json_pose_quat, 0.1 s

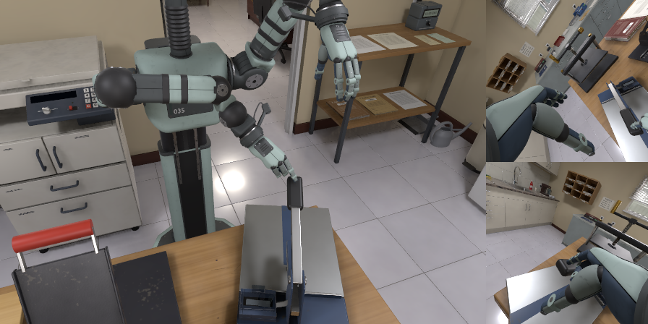R 457 174 222, 0 47 -88, 98 19 10, 54, tips 12 -7 104, 13 83 106, 5 36 63, -9 33 55. L 517 224 487, 0 0 -100, -100 0 0, 81, tips 13 10 103, 18 -89 104, 3 -89 105, -11 -90 102. Camera 1079 -165 812, -73 26 -63, 33 94 1
{"right": {"position": [0.457, 0.174, 0.222], "rotation": [0.150, -0.607, -0.757, -0.187], "gripper": 0.054, "thumb": [0.012, -0.007, 0.104], "index": [0.013, 0.083, 0.106], "middle": [0.005, 0.036, 0.063], "ring": [-0.009, 0.033, 0.055]}, "left": {"position": [0.517, 0.224, 0.487], "rotation": [0.001, 0.707, -0.707, -0.001], "gripper": 0.081, "thumb": [0.013, 0.010, 0.103], "index": [0.018, -0.089, 0.104], "middle": [0.003, -0.089, 0.105], "ring": [-0.011, -0.090, 0.102]}}

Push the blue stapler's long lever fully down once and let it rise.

{"right": {"position": [0.475, 0.169, 0.252], "rotation": [0.148, -0.612, -0.755, -0.183], "gripper": 0.049, "thumb": [0.012, -0.006, 0.104], "index": [0.012, 0.073, 0.107], "middle": [0.005, 0.036, 0.062]}, "left": {"position": [0.517, 0.225, 0.487], "rotation": [0.001, 0.707, -0.707, 0.000]}}
